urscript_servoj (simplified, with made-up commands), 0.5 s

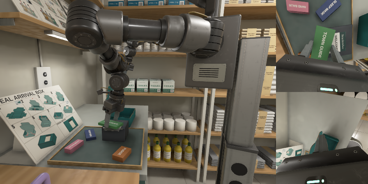R joints 113 18 -115 89 -70 3 24, 640 -187 297, 32 -8 -95, -67 -72 -17, 0. L joints 96 39 -121 126 -61 -27 -13, 455 263 122, 26 -2 -97, -7 -100 0, 57. Torso joints 863. Base. Camera 67 820 396, 40 -90 -18, -91 -41 1
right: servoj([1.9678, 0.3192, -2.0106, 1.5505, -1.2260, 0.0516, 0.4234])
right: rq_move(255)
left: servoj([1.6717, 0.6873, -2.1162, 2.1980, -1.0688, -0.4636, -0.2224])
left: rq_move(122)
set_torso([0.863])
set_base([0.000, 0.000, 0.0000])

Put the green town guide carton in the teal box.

right: servoj([1.9678, 0.3189, -2.0106, 1.5489, -1.2258, 0.0524, 0.4223])
left: servoj([1.6208, 0.2568, -2.0322, 1.9754, -1.1834, -0.3796, 0.1822])
left: rq_move(136)
set_base([0.000, 0.000, 0.0004])
